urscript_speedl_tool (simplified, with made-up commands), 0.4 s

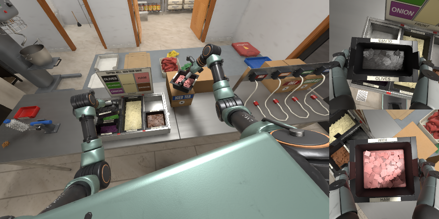R 148 518 623, -42 88 23, 48 -1 88, 126, tips 0 -83 140, 12 80 142, -12 81 141. L -396 588 415, -16 86 49, 95 0 31, 126, tips 0 83 140, 12 -80 142, -12 -82 141. Base. Camera 1689, 0 83 55, 100 0 0

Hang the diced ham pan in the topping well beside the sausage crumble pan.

right: speedl(in_tool([0.002, 0.000, 0.001, 0.00, 0.00, 0.00]), a=5)
right: rq_move(0)
right: set_thumb([0.000, 0.000, 0.000])
right: set_index([0.000, 0.000, 0.000])
right: set_middle([0.000, 0.000, 0.000])
left: speedl(in_tool([0.000, -0.002, 0.002, 0.00, 0.00, 0.00]), a=5)
left: rq_move(0)
left: set_thumb([0.000, 0.000, 0.000])
left: set_index([0.000, 0.000, 0.000])
left: set_middle([0.000, 0.000, 0.000])
set_base([0.068, 0.217, -0.201])
